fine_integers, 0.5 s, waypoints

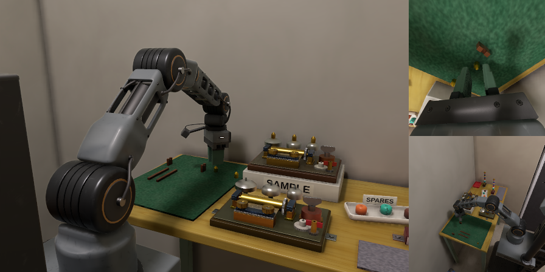R 614 26 911, 0 0 -100, 69 72 0, 25. Base. Camera -324 -426 1261, 86 45 -25, 46 -89 -1
61428,2606,91068,-11671,-29134,-41,2519,0,0,0

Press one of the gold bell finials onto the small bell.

61343,2636,88428,-11669,-29127,-33,2519,1,0,0
